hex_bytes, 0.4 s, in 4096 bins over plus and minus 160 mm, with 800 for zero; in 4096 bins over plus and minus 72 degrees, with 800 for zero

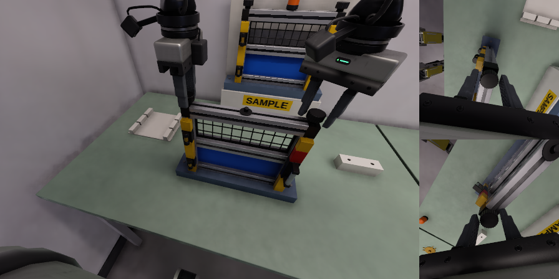R 211 189 259, 0 100 1, -63 0 78, 40. L -51 189 329, 0 100 0, 27 0 96, 40. Base. Head 15 45. Camera 481, 0 71 71, 100 0 0

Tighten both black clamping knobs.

800800800800800800FFF8008008007FF8007F8FFF800800800800800
